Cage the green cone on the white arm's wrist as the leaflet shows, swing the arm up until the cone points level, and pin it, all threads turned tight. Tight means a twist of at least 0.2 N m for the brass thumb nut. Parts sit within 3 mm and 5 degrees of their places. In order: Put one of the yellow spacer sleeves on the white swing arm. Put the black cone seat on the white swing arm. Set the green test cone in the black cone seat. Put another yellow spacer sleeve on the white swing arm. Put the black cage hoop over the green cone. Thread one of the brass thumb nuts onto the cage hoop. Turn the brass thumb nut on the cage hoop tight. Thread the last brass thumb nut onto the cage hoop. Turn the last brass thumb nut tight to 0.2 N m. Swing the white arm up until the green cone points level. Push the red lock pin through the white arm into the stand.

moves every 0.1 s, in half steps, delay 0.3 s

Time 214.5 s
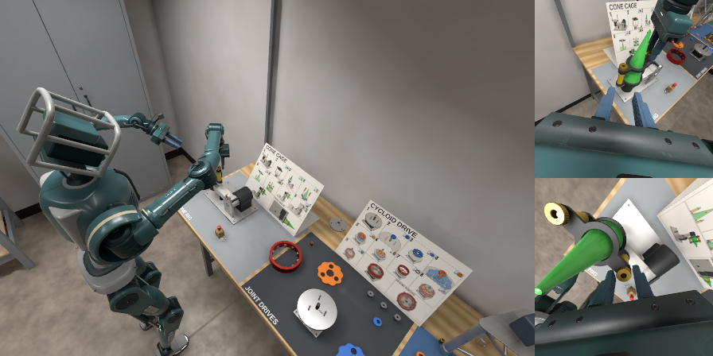C542 R449715498499600500596501528031e450659422 L400699519582558494492500400032e281676514

R500500500502398501500
R499500502500400500500
R500502500501412498486
R500500500500482500500
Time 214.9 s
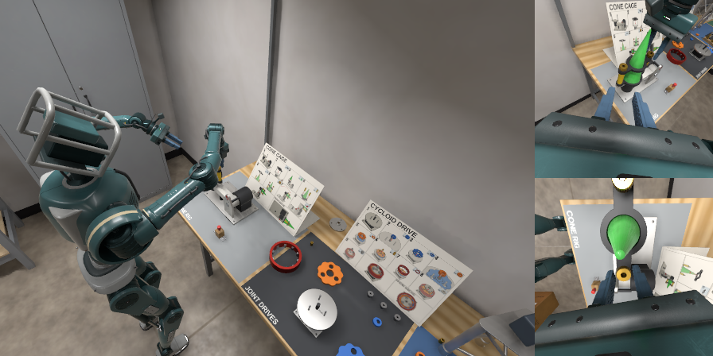C542 R449715497498600501550500586031e451660422 L400699519582558494492500400032e281675514

R501500498500558500500
R500500500498594499500
R500500500497600500500
R500500500497600500500
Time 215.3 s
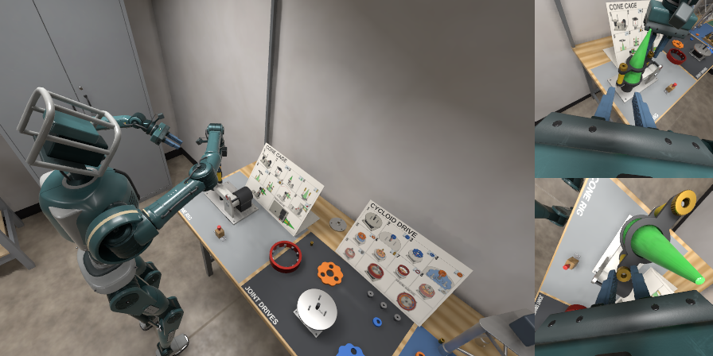C542 R449715498498600500503500600025e451661422 L400699519582558494492500400032e281675514

R500500500497602500490
R500498500497602500500
R500498500497600500500
R500498500497600500500
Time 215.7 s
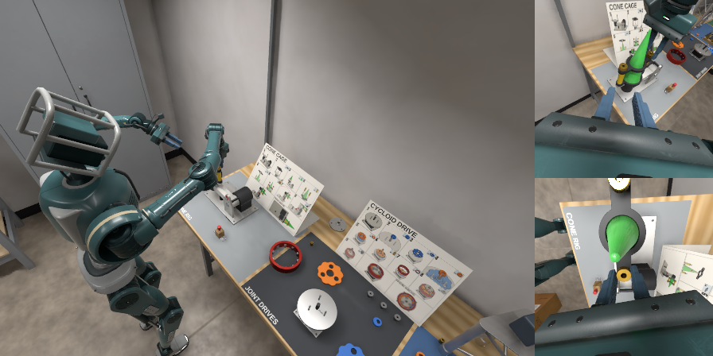C542 R449715498498600500568501573024e450660422 L400699519582558494492500400032e281675514

R502498501498594499510e496488499
R502498501500560500507
R500498500500518500500
R501502498500464500500
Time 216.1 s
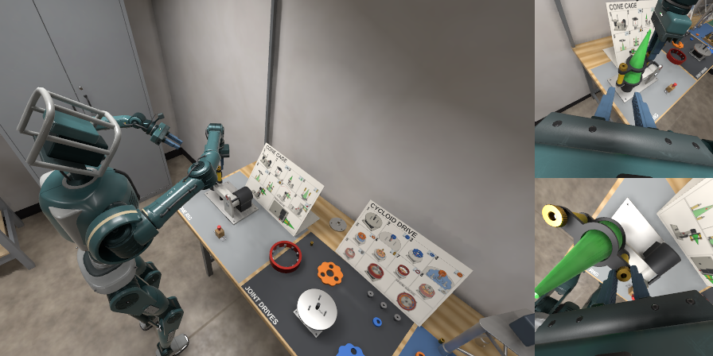C542 R449715498498600500600502505024e450659422 L400699519581558494492500400032e281675514

R501502498502420501500
R500500500502402501500
R500500500503400500500
R500500500503400500500
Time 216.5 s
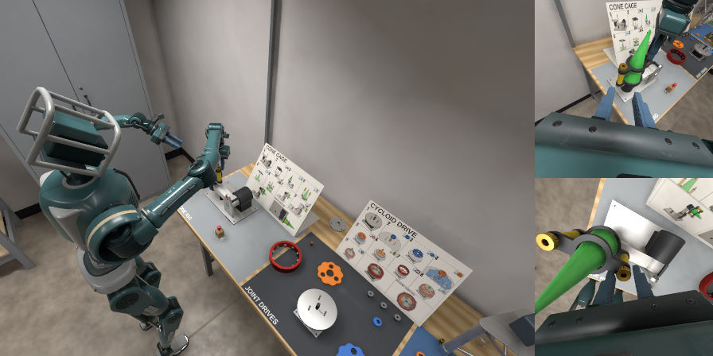C542 R449715498498600500600502491031e450658422 L400699519582558494492500400032e281675514

R500500500502400501500
R500502500501400498500
R499502502503398500500
R500500500502398501500
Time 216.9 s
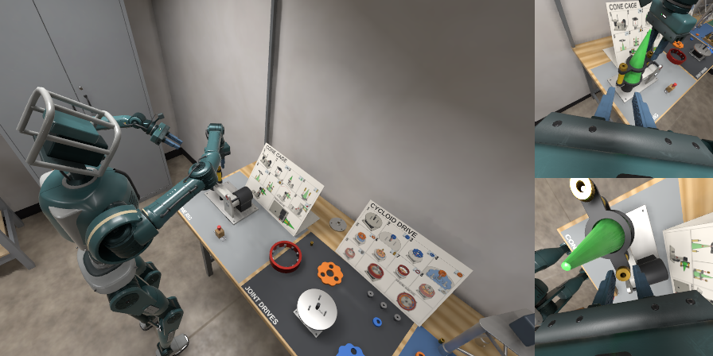C542 R449715498498600501579501561031e451659422 L400699519581558494492500400032e281675514

R500500500502412501486
R498500499500484500500
R500500500498560499500
R500500500498594499500
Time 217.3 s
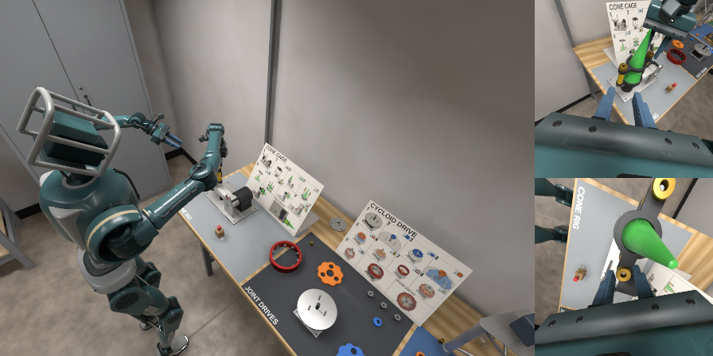C542 R449715498498600500514500599031e451661422 L400699519582558494492500400032e281675514

R500500500497600500500e496488499
R500500500497600500500
R500500500497600500490
R500498500497598500500
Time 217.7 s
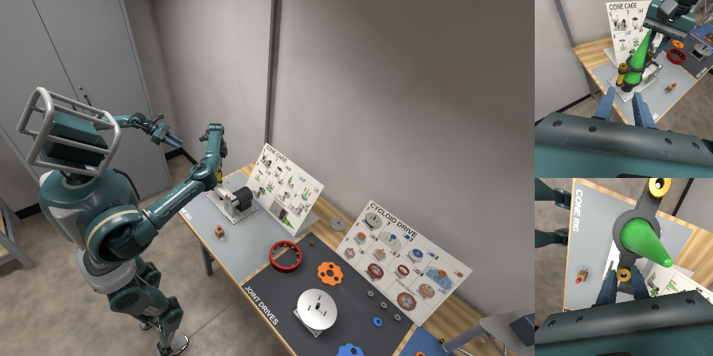C542 R449715498498600500528500596024e451661422 L400699519582558494492500400032e281675514

R500498500497600500500
R502498501497600500500
R502498501498592499500
R502498501498558499500
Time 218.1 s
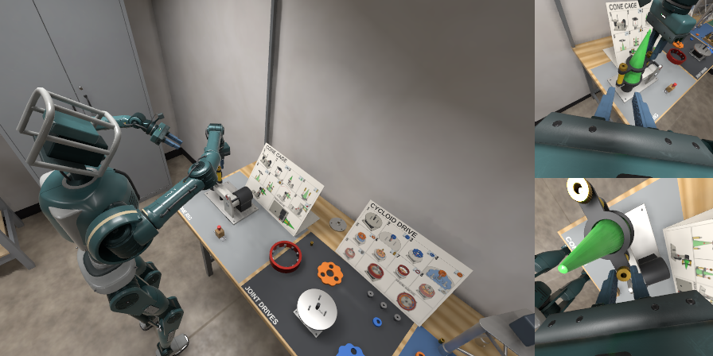C542 R449715497498600500591502542024e450659422 L400699519581558494492500400032e281675514

R502498501500522500500
hold
hold
R502498501500500500510
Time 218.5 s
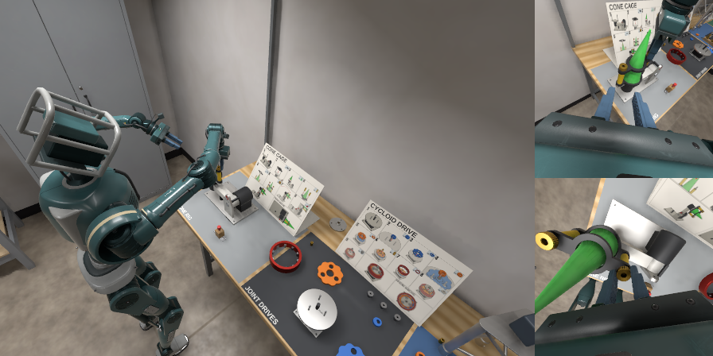C542 R449715497498600500598502481024e450658422 L400699519582558494492500400032e281675514

R502498501500502500508
R500500500500498500500
R500502500502460501500
R500500500503420500500
